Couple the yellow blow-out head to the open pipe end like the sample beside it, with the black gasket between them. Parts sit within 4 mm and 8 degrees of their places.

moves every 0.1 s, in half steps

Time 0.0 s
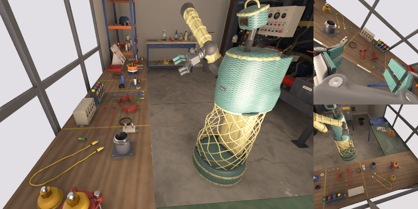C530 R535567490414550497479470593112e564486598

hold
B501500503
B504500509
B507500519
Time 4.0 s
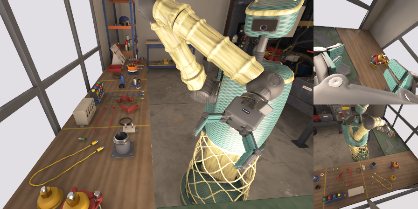C530 R534567314431551448429470564112e497486421

B518499483
R507496501 B507499493
B501499492
R504498501 B499499481
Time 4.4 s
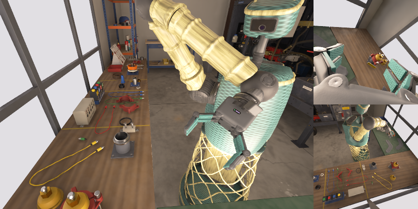C530 R529567315429550450432470567112e495486422

R497500503 B499499467
B500499456
B500499446
B500499437
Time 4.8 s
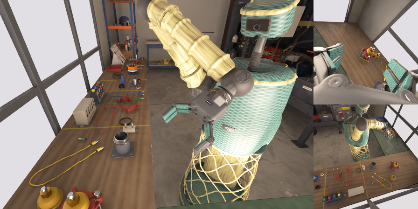C530 R512567330423550461442470576112e494486438

R502500501 B500499430
B500499425
R499500502 B500499423
B500499423
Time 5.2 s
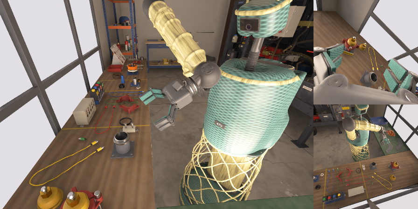C530 R492567358416550479460470587112e498486467

B499499424
B499499428
B500499434
B500499442
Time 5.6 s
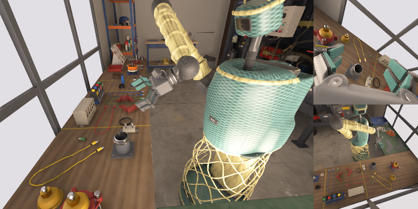C530 R479567388414550497479471593112e508486494

B500499451
R503498497 B499499463
B499499475
R501500496 B500499487
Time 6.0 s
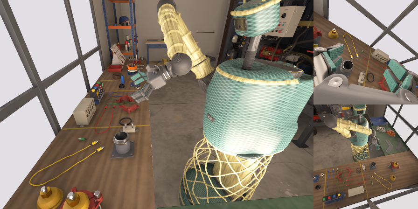C530 R475567403414550505489471595112e516486507

R500502494
hold
hold
hold
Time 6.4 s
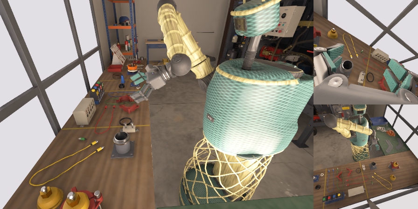C530 R475567402414550506489470595112e516486507

hold
hold
hold
hold
R495508512 B500500500
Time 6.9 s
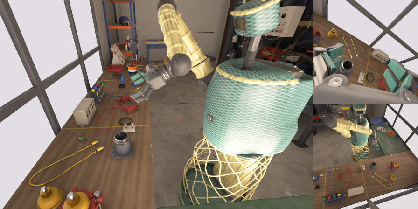C530 R475567402414550506489470595112e516486507

R488518526
R481536547498498496500
R475550563498498493500
R469562573496496489500
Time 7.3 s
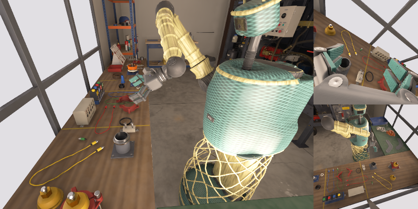C530 R471574411415553505488471595112e513491516

R469568573495494485500
R470568575493494484500
R471568573494494482500
R473568572494494482500
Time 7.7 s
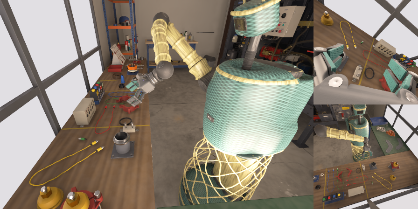C530 R465589427422562498480478595112e509506539

R471570570494494482500
R470570572494494482500
R471572573494494482500e512598605
R471572570493492484500
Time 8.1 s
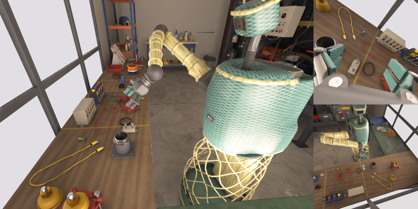C530 R459605443431572491473485595112e510525561

R470572569493492484500
R471572567494494482500
R472572566494494482500
R471574565495494485500
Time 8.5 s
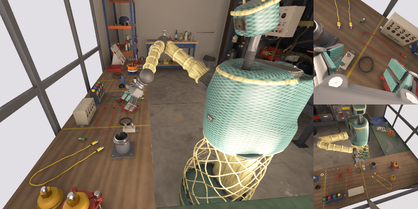C530 R452621457442580484466494594112e517545579

R469576563496496486500
R471572555498498490500
R473564543
R482546527498500499500
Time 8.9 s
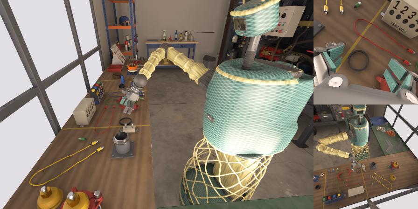C530 R446636470448583480463499593112e522559588

R490528512
R495512503
hold
hold
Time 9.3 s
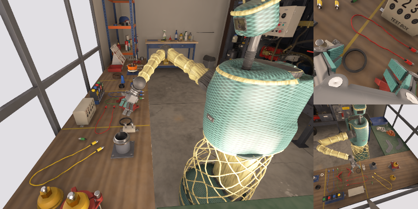C530 R444640471449584480464500593112e522561588

hold
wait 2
R500498497
hold
hold
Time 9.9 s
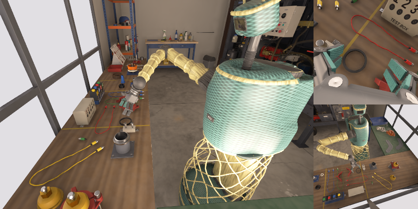C530 R444640471449583480464500593112e522561588

hold
R497510503500500500460
R493522508500500500460
R489534509500498500460
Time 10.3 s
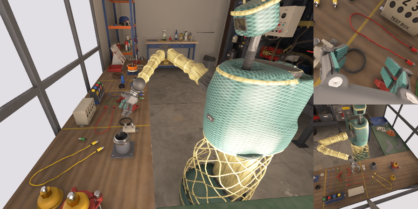C530 R443643472449583480463500593086e522562588

R486540507500498500460
R490538502500500500460
R491530498500500500472
R495520496
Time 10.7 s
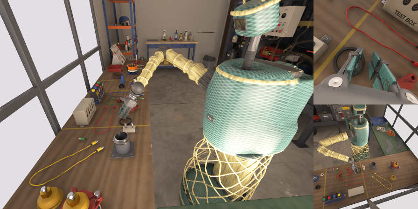C530 R440651473449584480463500593030e519563587

R497512497
hold
hold
R501498498500500500477
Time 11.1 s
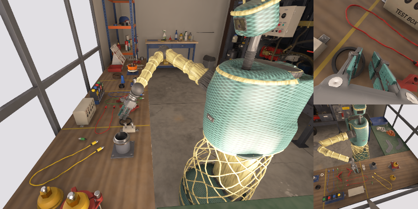C530 R440652473449584480463500593027e519563586

hold
hold
hold
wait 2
R501482498
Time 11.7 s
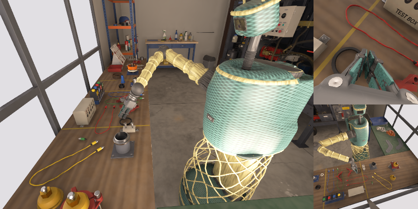C530 R440652473449584480463500593007e518563586

R501464498
R501440498
R501424496
R502424476500498500500e501474493
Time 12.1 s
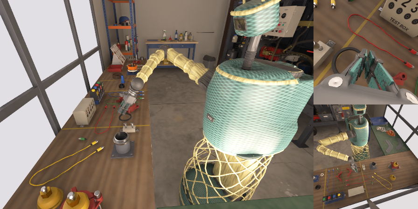C530 R440640472449583479463500593007e522560588

R504434453500494500500
R506444426501488498500
R507448409500484500500
R508456399500480500500
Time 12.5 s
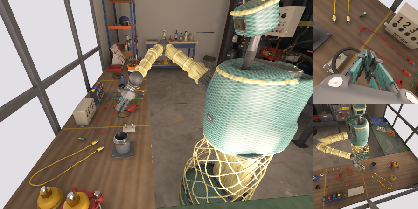C530 R441627458451584476456500590007e515548579

R511462396500478500500
R509466394500478500500
R509470394500478500500
R509474392500478500500e453462426
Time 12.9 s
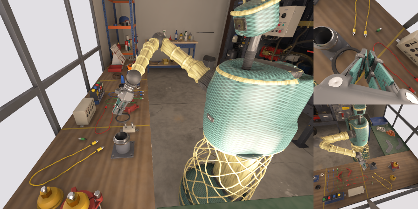C530 R443620436455584469442499582007e505534562

R510480390497476500500e454468421
R509488392497478500500e457470418
R509494394499482502500e457474415
R509508410500488500500
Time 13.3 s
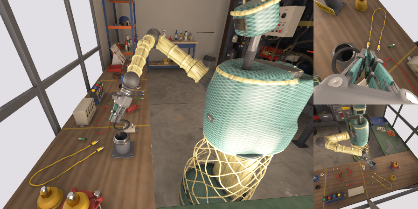C530 R445617413460584462430499572007e495528544

R505520433498492499500
R502528464
R501526490
R502516501499500502500
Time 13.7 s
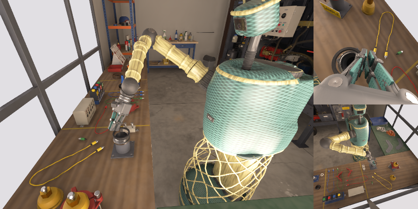C530 R446622404462584461428500569007e490527535

hold
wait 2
R500500500
hold
R500502500
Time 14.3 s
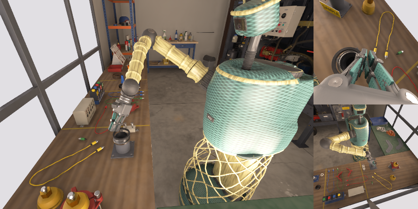C530 R446623404462584461428500569007e489528535

hold
hold
hold
R500500500
R499504502
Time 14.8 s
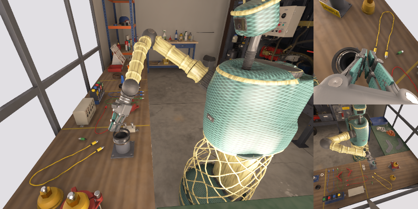C530 R446623404462584461428500569007e489528535

R497508500
R497508500
R497508500501500498500
R499508502
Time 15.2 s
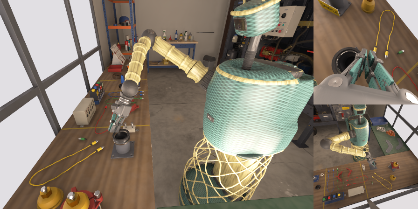C530 R445625404462584461428500569007e489529535

R500508500
R501508498
R501506498
hold
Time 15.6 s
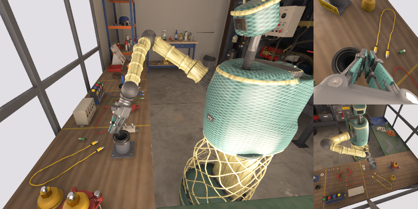C530 R445627404462584461428500569007e488529534

hold
hold
R500498500500500500514
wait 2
R501500498
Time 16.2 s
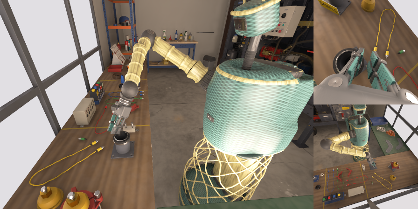C530 R445627404462584461428500569021e488529534

hold
hold
hold
R503484503
R505466504
